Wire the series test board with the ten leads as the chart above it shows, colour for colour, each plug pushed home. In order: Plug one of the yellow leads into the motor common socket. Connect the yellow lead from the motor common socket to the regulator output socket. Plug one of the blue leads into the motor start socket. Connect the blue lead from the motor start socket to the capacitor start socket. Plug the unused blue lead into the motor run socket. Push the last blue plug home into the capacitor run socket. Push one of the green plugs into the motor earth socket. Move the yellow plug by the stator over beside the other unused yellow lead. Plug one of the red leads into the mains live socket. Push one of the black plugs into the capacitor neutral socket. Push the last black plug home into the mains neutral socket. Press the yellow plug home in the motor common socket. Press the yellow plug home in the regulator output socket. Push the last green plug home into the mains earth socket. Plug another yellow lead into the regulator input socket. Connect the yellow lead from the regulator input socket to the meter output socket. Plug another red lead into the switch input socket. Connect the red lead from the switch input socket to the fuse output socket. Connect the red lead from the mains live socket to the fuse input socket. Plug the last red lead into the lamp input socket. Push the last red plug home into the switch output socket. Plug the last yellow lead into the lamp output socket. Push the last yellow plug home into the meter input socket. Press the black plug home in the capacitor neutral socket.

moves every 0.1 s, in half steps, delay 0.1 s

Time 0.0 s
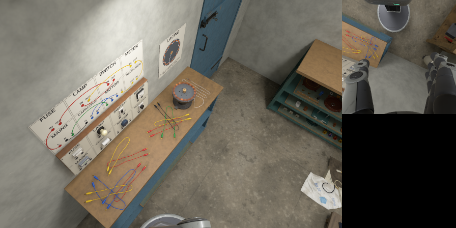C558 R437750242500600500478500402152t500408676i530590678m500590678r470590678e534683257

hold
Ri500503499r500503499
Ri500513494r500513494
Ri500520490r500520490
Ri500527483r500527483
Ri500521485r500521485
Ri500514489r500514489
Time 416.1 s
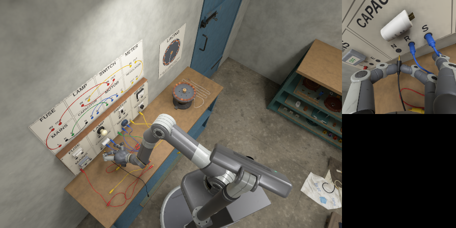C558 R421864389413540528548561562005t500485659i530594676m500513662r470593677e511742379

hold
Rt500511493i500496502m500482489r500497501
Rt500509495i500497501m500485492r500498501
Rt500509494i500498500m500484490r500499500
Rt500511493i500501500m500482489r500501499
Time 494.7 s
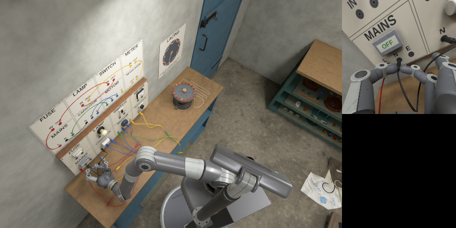C558 R400861363417506555550553569004t500484660i530593677m500512661r470594677e493767347

hold
R498498507
R501500502
R505502496
R511502489497500499500
R512502487t500516490i500499500m500478486r500499500
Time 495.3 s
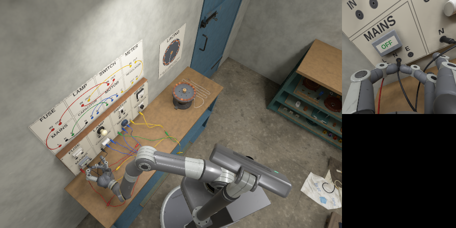C558 R400861363417506556550553569004t500484660i530594677m500512661r470594677e493768347

R509500490t500512492i500496501m500483490r500497501
R505502496t500510494i500497501m500486492r500498501
R502500499i500500501r500501500
Ri500502499
hold
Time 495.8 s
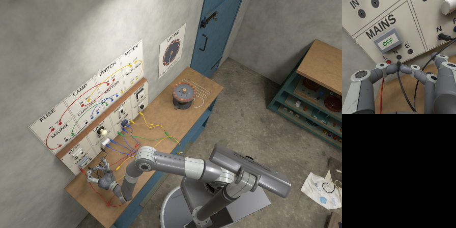C558 R402862361417507556550553568004t500484660i530592677m500512661r470592677e493767347

hold
R499500503503500501500
R498498505503502503500
R496498506504504505500i500501500r500501499
R494498507
R492500507501502502500
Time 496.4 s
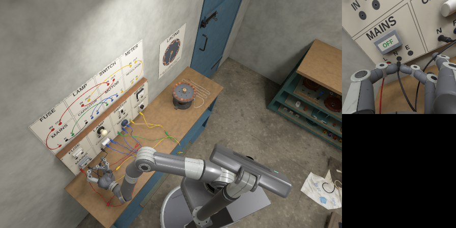C558 R402861362418504557550553569004t500484660i530594676m500512661r470593677e492769346

R492498507
R494500507
R495500504
hold
R499498503500498500500
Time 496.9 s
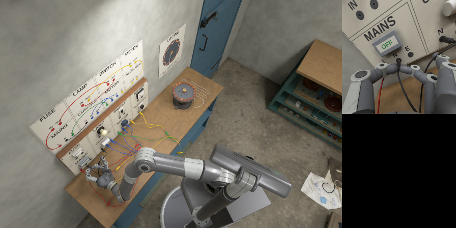C558 R400861364418503558550553568004t500484660i530594676m500512661r470594676e492770347

R499498503499498498500
R500496504497498497500
R500496504497498497500
Rt500511493m500484491
R501500502499498498500t500513492m500481489
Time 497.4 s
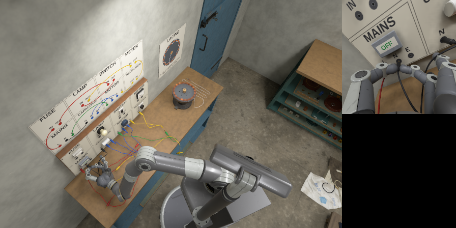C558 R400861364417505556550553568004t500484660i530594676m500512661r470594676e493768348

R500500500t500515491m500479487
Rt500513492i500499500m500481489r500499501
Rt500510493i500498501m500485491
R495500504499500498500i500499500
R490498508499498496500
